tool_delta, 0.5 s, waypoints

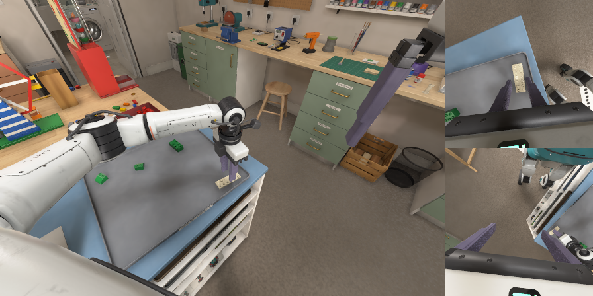R 269 181 183, 0 100 0, -94 0 34, 128. L 22 516 388, 0 100 0, 52 0 -85, 40. Base. Head 20 45. Camera 1369, 0 71 71, 100 0 0

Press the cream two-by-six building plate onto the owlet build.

L501500524500500501500 B500500500 E499500
